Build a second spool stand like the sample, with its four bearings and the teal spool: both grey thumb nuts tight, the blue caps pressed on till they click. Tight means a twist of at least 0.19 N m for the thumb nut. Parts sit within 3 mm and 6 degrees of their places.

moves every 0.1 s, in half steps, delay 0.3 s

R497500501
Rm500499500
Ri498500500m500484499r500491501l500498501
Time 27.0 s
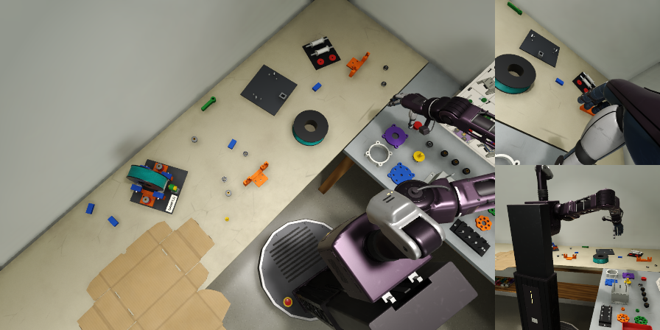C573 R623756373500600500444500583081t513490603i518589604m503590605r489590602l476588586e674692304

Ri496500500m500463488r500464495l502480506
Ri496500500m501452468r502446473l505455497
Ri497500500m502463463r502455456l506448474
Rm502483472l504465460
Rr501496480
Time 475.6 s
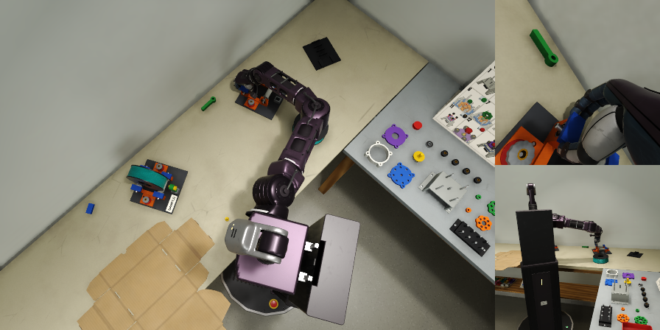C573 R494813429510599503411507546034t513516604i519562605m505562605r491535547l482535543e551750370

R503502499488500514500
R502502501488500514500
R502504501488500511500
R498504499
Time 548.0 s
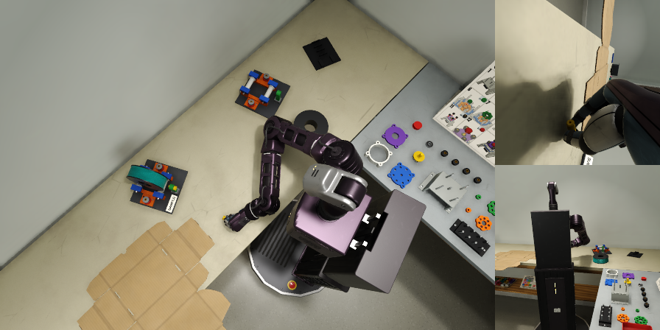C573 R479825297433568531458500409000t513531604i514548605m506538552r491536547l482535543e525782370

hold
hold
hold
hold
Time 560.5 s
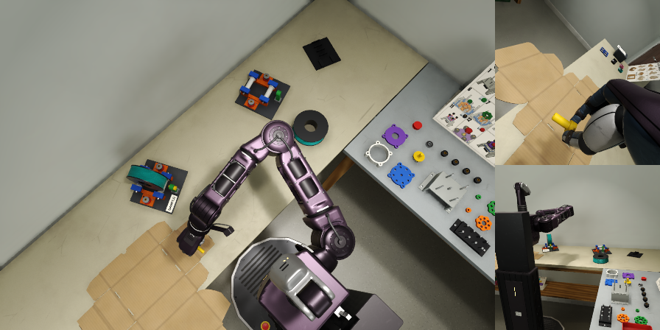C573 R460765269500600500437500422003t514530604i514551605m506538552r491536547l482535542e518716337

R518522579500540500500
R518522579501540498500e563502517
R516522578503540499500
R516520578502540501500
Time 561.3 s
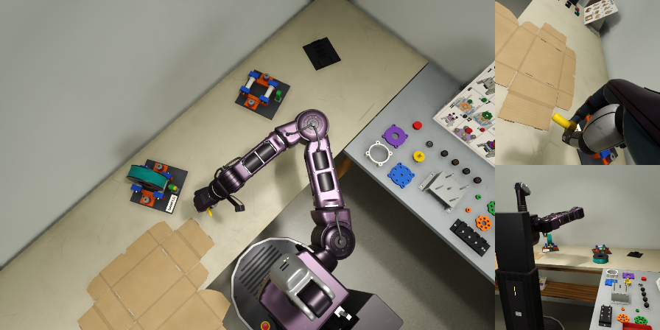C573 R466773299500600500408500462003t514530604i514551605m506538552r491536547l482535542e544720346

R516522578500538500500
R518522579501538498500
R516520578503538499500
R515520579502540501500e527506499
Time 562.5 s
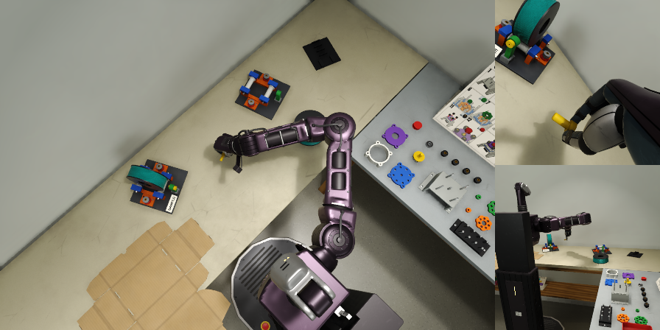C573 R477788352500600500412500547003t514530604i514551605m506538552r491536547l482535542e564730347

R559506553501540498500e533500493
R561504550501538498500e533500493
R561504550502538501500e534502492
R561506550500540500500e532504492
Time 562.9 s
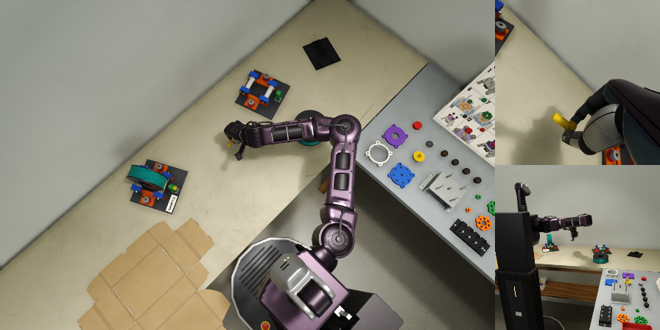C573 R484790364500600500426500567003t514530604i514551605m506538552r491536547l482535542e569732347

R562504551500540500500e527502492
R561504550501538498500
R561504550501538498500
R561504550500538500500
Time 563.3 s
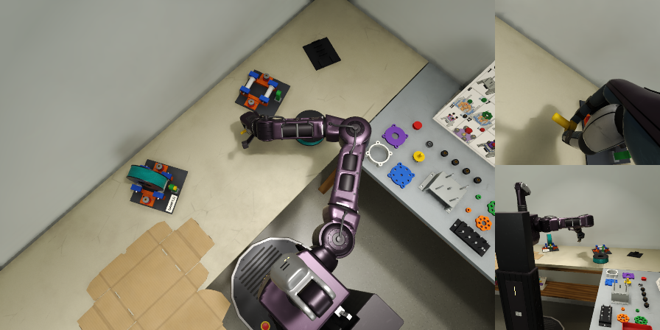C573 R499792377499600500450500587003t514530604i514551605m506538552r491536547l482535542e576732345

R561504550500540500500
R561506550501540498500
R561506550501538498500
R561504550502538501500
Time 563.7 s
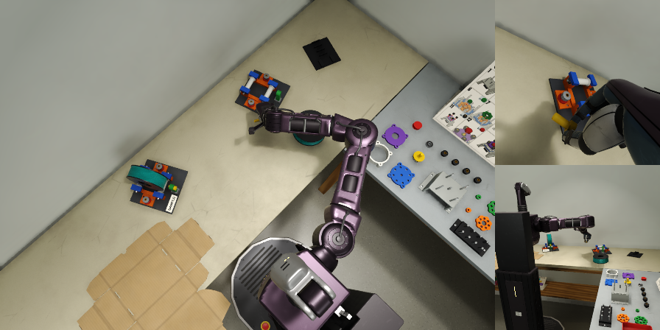C573 R512793388500600499476500597003t514530604i514551605m506538552r491536547l482535542e581733344

R562504548500538500500e502498501
R562504548501540498500e497496501
R561504550501538498500t500516493i502483493
R558508550501538498500
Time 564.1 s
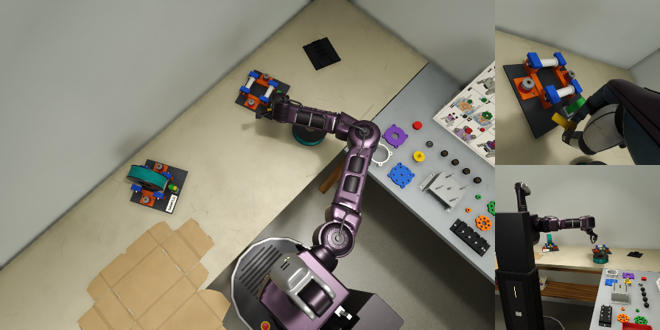C573 R525794399499600500504501600003t514530604i514551605m506538552r491536547l482535542e582734343

R552514549500536500500
R535530542502528501500
R514546533503520499500
R498552521501510498500t503517494
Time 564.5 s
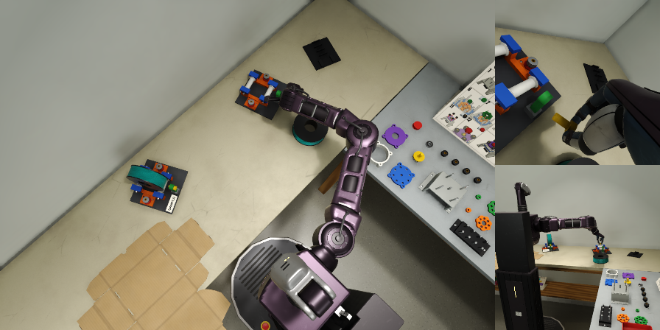C573 R538796409499600499532501595003t513529604i513551605m506538552r491536547l482535542e581734344

R489546509501504498500
R492528502
hold
R499500497
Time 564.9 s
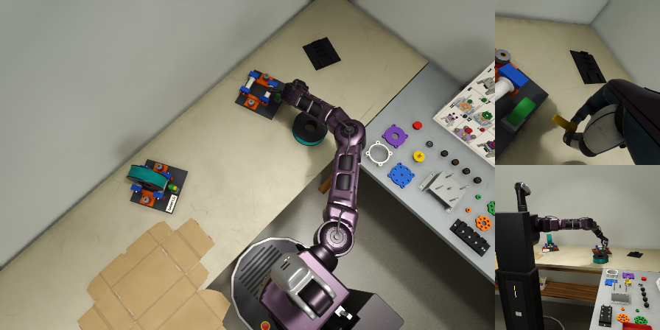C573 R542804417499600499546501589003t512529604i513551605m506538552r491536547l482535542e573738346

hold
hold
hold
hold
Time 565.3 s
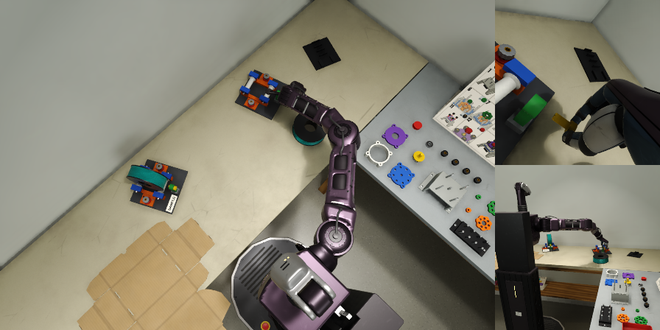C573 R541808418500600500547500589003t514529604i513551605m506538552r491536547l482535542e570740346

R499496497
hold
R499496497
hold
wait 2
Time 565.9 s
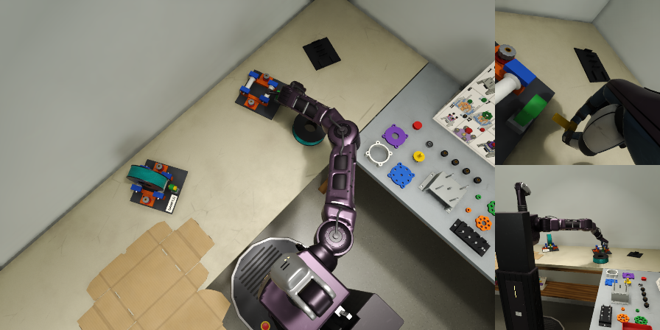C573 R541808418500600500546500589003t514529604i513551605m506538552r491536547l482535542e570740346

R497498498501500503500t501517494
R494498498503498507500
R492500497505496511500
R491500496507496512500
R491500496505498511500
R489498498505498511500
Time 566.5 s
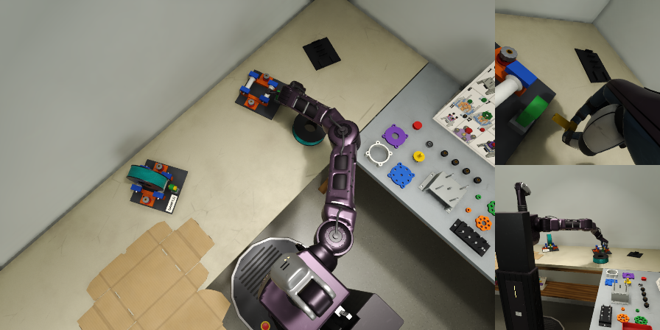C573 R540808418498600501546501589003t513529604i513551605m506538552r491536547l482535542e571740346

R489498498504498508500
R490498501504498505500
R492500502
R491500503
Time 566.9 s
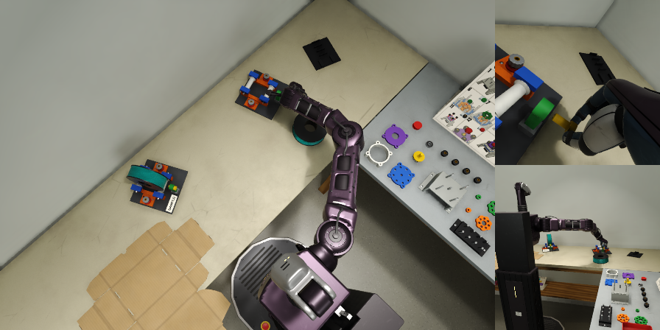C573 R538808418490599504544501590003t513529604i513551605m506538552r491536547l482535542e574741345

R489498502
R489498502e486496503
R490498501
R491496503
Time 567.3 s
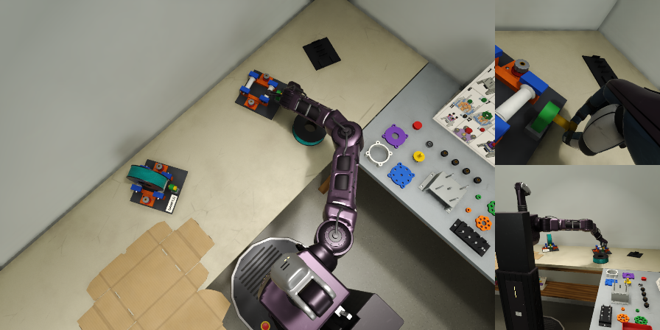C573 R536808419488599506543500590003t513529604i513551605m506538552r491536547l482535542e573741346

R491498503
R489498502
R492498502
R492498502
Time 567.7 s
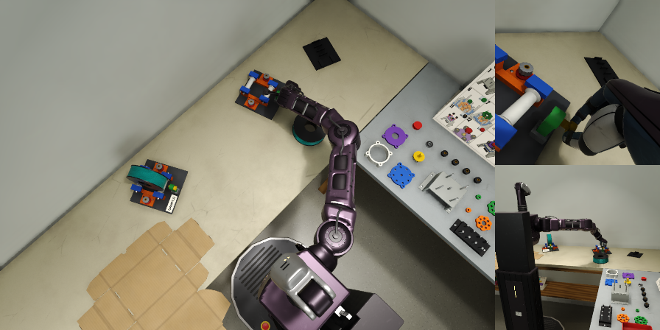C573 R534808420488599506543500590003t513529604i513551605m506538552r491536547l482535542e570741346

R493498500
R496498499
hold
hold
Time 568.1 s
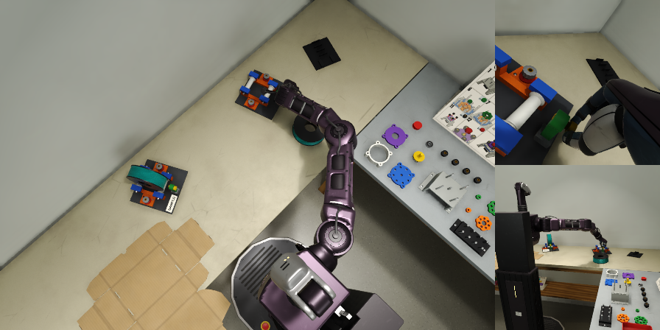C573 R532808421488599506543500590003t513529604i513551605m506538552r491536547l482535542e568741347

hold
Rt500509497i501492497
Rt499500500i500499500
Rt500498500i500502500
Rt500496500i500504500
Rt501491500i500508500m500500502r500500501l500500501
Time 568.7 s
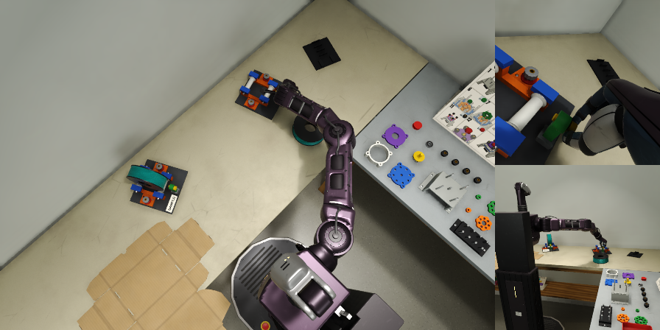C573 R532808421488599506543500590003t513529604i513551605m506538552r491536547l482535542e567741347

Rt500491500i500508500m500497504r500498505l500499503
Rt500494500i500504500m500498506r500499504l501498505
Rm500499506r501498504l500499503
R507496493m500500505r500500504
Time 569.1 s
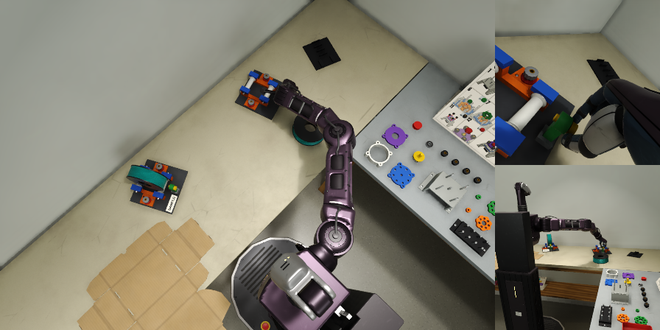C573 R532808421488599506543500590007t513526604i513554605m506538552r491536547l482535542e567741347

R522492485m500501504r500500504l500500501
R528480483
R522462485l500500502
R511460491l500500501
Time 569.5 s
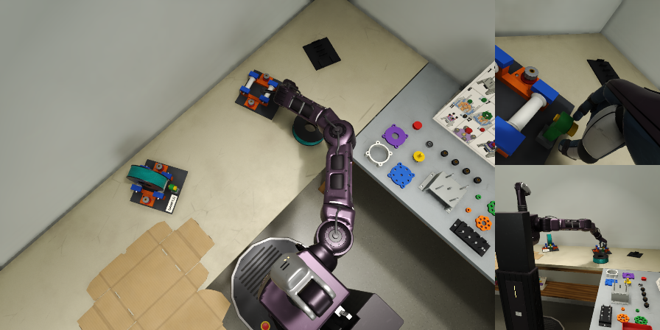C573 R532808421488599506543500590017t513519604i513560605m506536560r492534552l481534546e568741347

Rl500500501
R499494497l501500501
hold
hold
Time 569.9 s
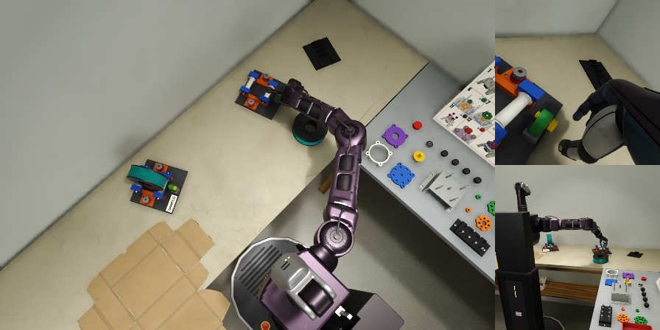C573 R536802418488599506543500590017t513519604i513560605m506537562r491534555l481533548e575738345

R498512499t500506500i500495500l500499501
R496526499t500512500i501489500
R493532500i501489500
R493526500t500503499i500497499
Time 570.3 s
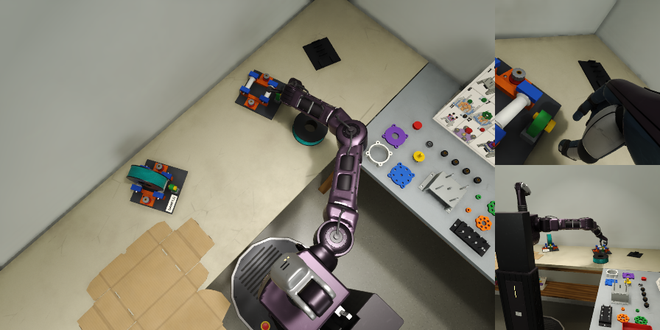C573 R536802418488599506543500590017t513519604i513560605m506537562r491534555l482533549e575738345

R497514498t501509497i501492497m500500499r500500499l501501499
Rt500502499i500498499m499500500r500499500l501500500
Rt501508498i501491498m500500499r500500499l501500499
Rt501511496i502489496m500500497r500500498l500500498
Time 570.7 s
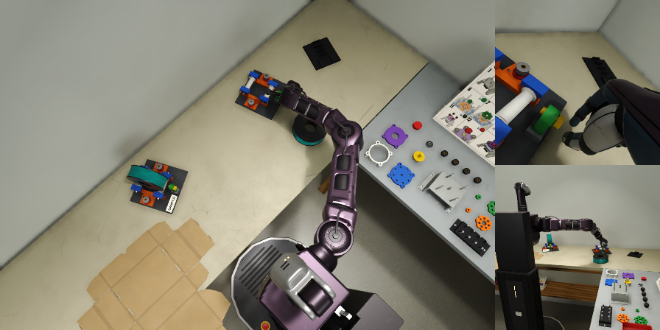C573 R535808419488599505543500590002t513529604i514550605m506537562r491534555l482532550e572740346

Rt501513495i502487495
Rt500507498i501494498r500500498l501500498
Rt500496502i499505502m500500503r500500502l500500502
Rt500498501i500503501m500500502r500500501l500500501
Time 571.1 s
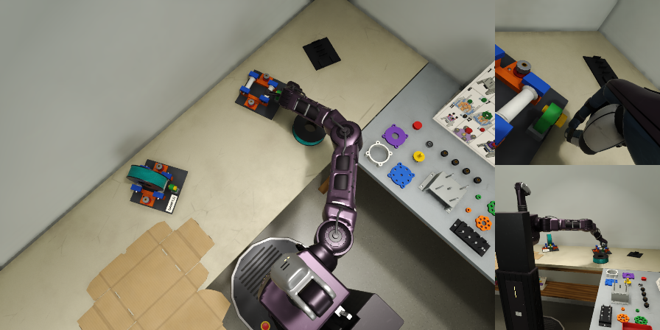C573 R535808419488599506543500590000t514535602i514544603m505537561r491534554l482533549e572741346

R498498499t500497501i500504501m500500503r500500502l500500503
R494498501t500503499i500497499m500500499r500500499l501500500
R492498502t500501500i499500500m500500501r500500501l500500501
R492498502t501508498i501493498m500500499r500500499l500500499
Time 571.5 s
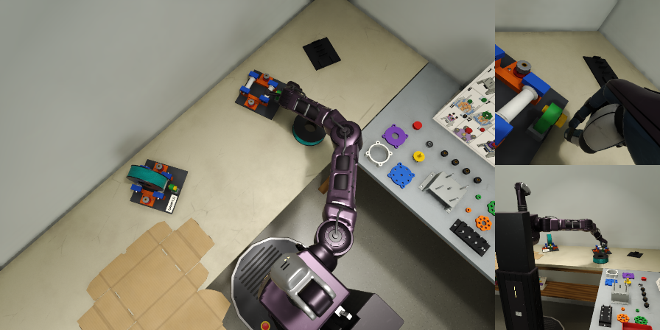C573 R535808419488599506543500590000t513533603i514546604m505537561r492534554l482533549e572741346

R494498501t501513495i502488495m500500497r500500498l500500498
R494498501t501514494i502487494m500500497
R494498501t499495502i499504502m500500502r500500502l500500502
Rm500499503r500500502l500500501
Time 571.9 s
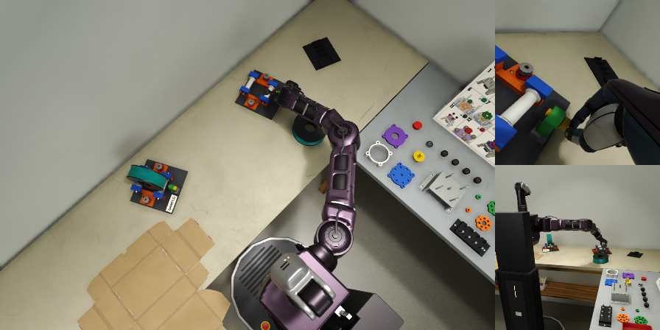C573 R534808419488599506543500590000t513535603i514545604m505537561r492534554l482533549e571741346

Rt500494501l500500501
Rm500500501r500500501l500500501
Rt500499500
R501498496t500495500i499505499
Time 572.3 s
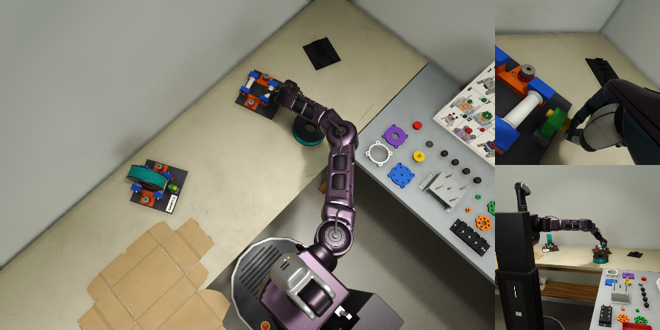C573 R533808420488599506543500590000t512532605i513547606m505536562r492534555l482533549e569741346

R508492491t500488500i499512499
R518482488t500489500
R517470489i500508500e524478497
R513462492e522478495
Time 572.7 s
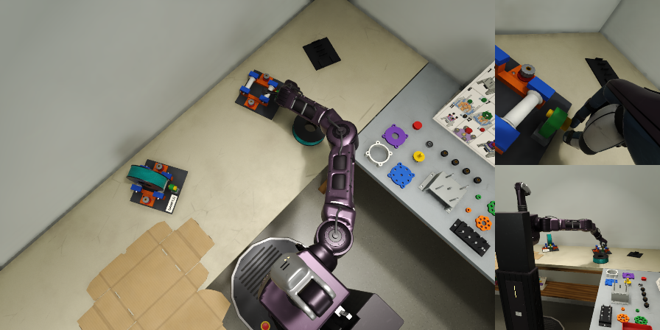C573 R533808420488599506543500590002t512529604i513550605m506536562r492534555l482533550e570741346

R504472493
hold
hold
hold
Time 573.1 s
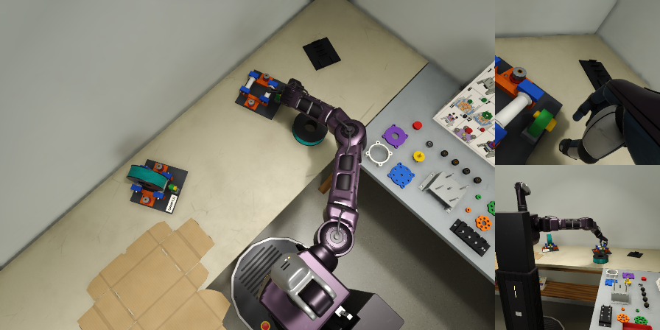C573 R537802418488599506543500590016t512519604i513560605m506536562r492534555l482533550e574738345

Rt500499501i500502501m500500501
R499498497t500493501i501509502m499501510
Rt500483501i503517501m498511528
Rt500475499i505522499m499535539
Rt500477498i505521498m500550532
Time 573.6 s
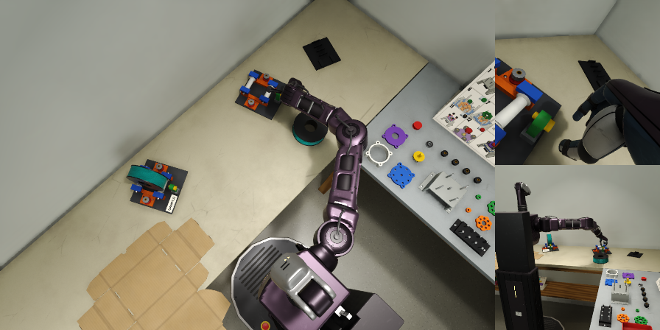C573 R536802418488599506543500590017t512519604i513560605m506536562r492534555l482533550e575737345

Ri504514498m501539516
Rm502522502
Rm501510500
Ri501500500
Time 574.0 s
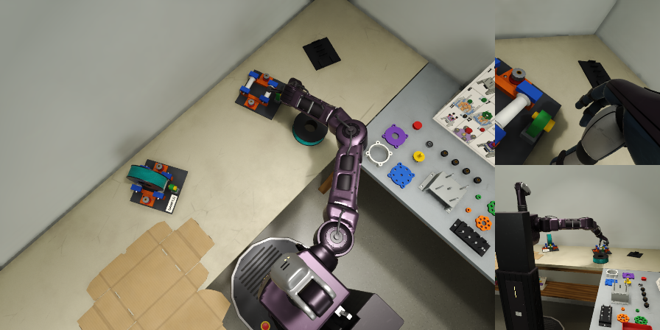C573 R537802418488599506543500590055t512500605i516579606m504554597r492534555l482533550e575737345

R508498484501498498500t500511501i501489501m500495500
R524500456501490496500t500508501i500488501m500489500
R539502430497484493500t500507501i500490500m500489500
R549502410496478492500t500504500i500498499m500495500
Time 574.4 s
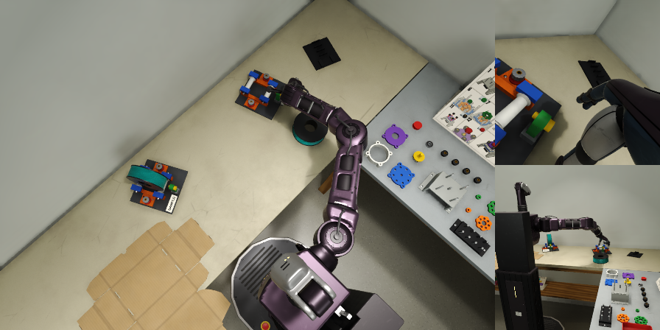C573 R536802418488599506543500590081t512490603i519588605m505588605r492534555l482533550e575737345

R553502401497476491500i500501500m500499500
R554504399497476491500t500509501i500498501m500497500r500500499l501500499
R550504406496478492500t500501500i500498500m500498500r500500501l501500500
R546504415497480493500t500507501i500494500m500495500r500500499l501500499
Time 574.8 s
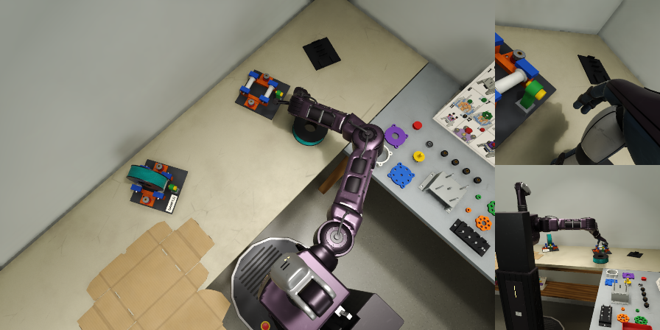C573 R544802406492600504534499594066t512499605i520576605m505578605r492534555l482533550e589736340

R538504427497482493500t500501500i500501500m500498500r500500501l500500501
R531504439497484493500t500498500i500502500m500501500
R520502458498490496500t500496499
R509500479e515502481
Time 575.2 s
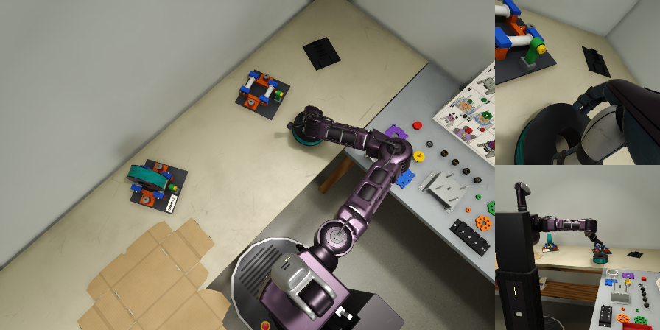C573 R554803387497600502519499598058t512504605i520574606m505576605r492534555l482533550e606736329

R502500494498498499500e504506493
hold
hold
R500524500
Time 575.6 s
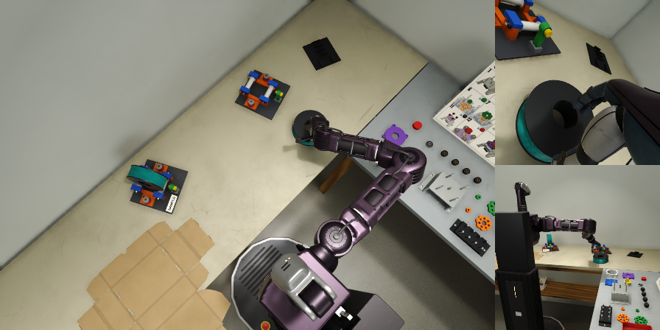C573 R559804378500600501511499599061t512503605i520576606m505576605r492534556l482533550e612735323

R499548502
R499560502498500499500
R500554500
R498546499
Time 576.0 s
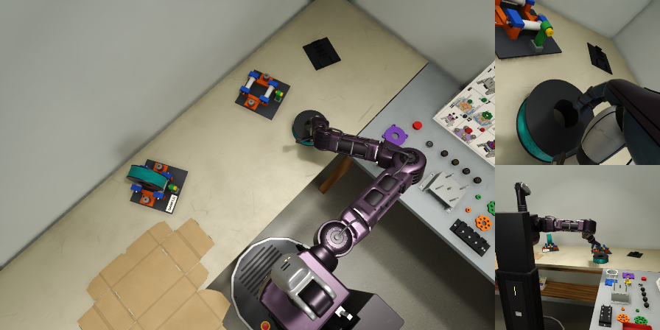C573 R560805378500600500510500599062t512502604i520576606m505576605r492534556l482533551e612736323

R498534499
R499520497
hold
hold
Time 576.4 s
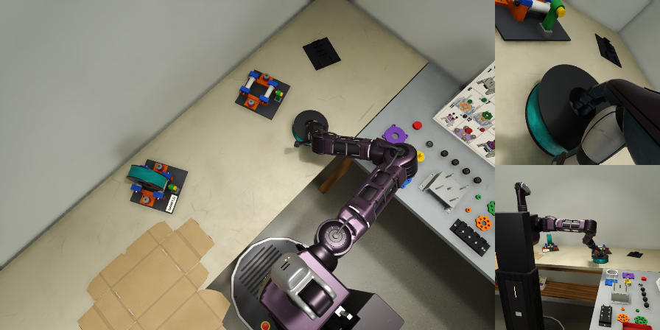C573 R560817378500600499510501599062t512502604i520576606m505576605r492534556l482533551e608737327

hold
Rt500505500i500496500m500495500
hold
Rt500505500m500495500
Rt500505500i500496500m500495500
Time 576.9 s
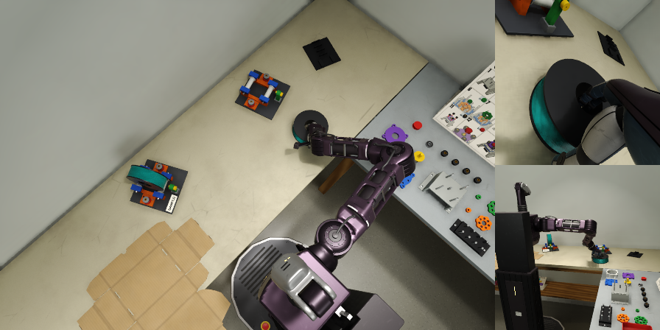C573 R560819378500600499510501599062t512502604i520576606m505576605r492534556l482533551e607737328

Rt500505500i500496500m500495500
Ri500496500m500495500
Rt500504500i500496500m500495500
Rt500504500i500495500m500497500
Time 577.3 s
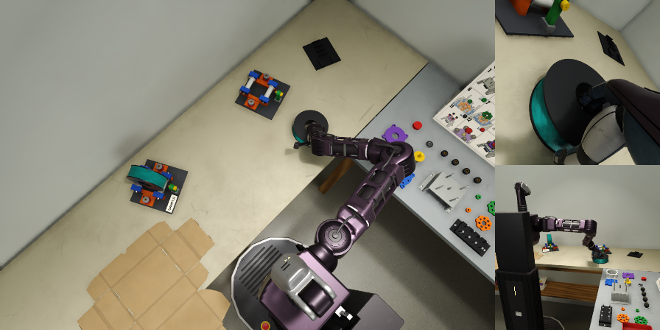C573 R560819378500600499510501599051t512507604i520572606m505571605r492534556l482533551e607737328

Rt500499500i500495500m500500499
Ri500495500
Rt501514498i500494499m500492498r500500499l500500499
Rt502529493i499487497m500485496r500500497l501500498
Rt504539487i498481495m499480494
Rm499482494l501500498
Rt503531491i499484496m499484495r500500498l501500498
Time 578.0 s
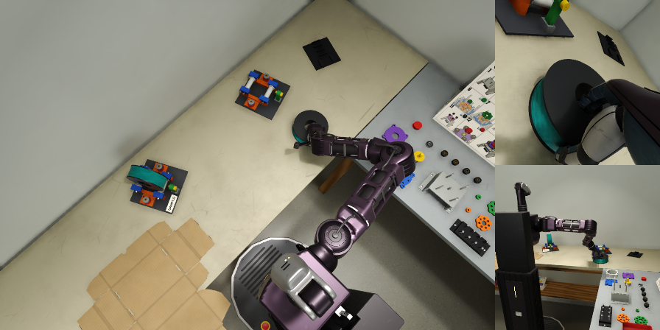C573 R560819378500600499511501599042t512511604i520565606m505566605r492534556l482533550e607737328

Rt503529492m499485496r500500498
Rt503533490i499482496m499483495r500500498l500500498
Rr500500498l500500498
Ri499483496r500500498
R498494499r500500498l500500498
R497468501
R494436506500496500500t504535488i498482495m499482494r500501498l500501498
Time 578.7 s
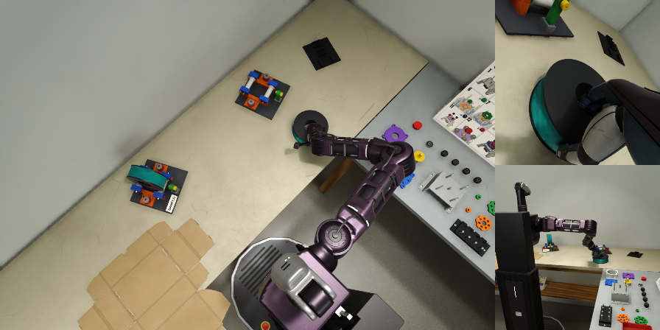C573 R560819378500600499510501599039t512513604i520564605m506565605r492534551l483533546e607737328

R480412520502486501500t504538486i498480495m499480493
R464402536503476499500
R453404550503468499500r500501499l500501499
R445412557502462501500
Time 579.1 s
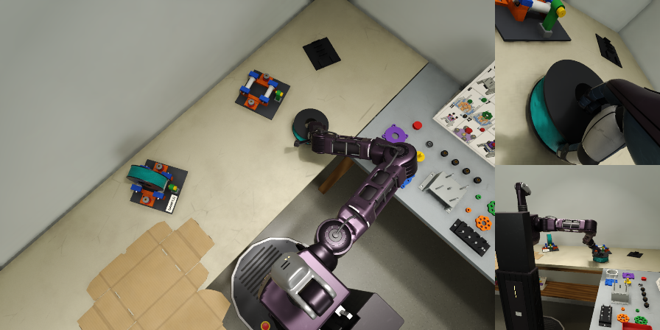C573 R560816379501600499510501599039t512513604i520564605m506565605r492533549l482533544e609736326

R443418561502460501500
R444420559503460499500
R448428554506462494500r499501499l500501500
R451440549510464488500
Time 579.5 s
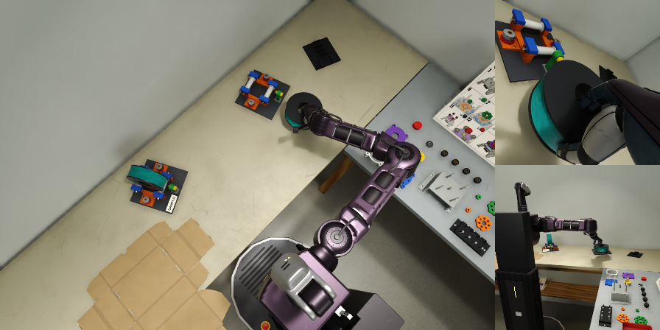C573 R551795388500600499489501599038t513514604i520564605m506565605r492535548l482534543e608735327

R459460537515470481500
R468478527520476477500
R475494520522480474500
R478500515523482472500
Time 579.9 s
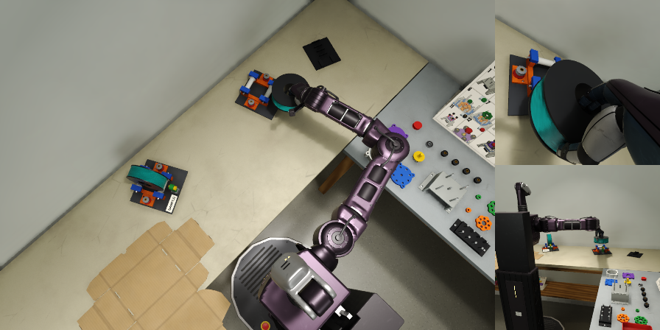C573 R541783399503600500465501594038t512514604i520564605m506565605r492536547l482535543e599733334

R479504510523484472500
R479504510523484472500
R479504510523484472500
R481506511521484471500t506537487m498479492
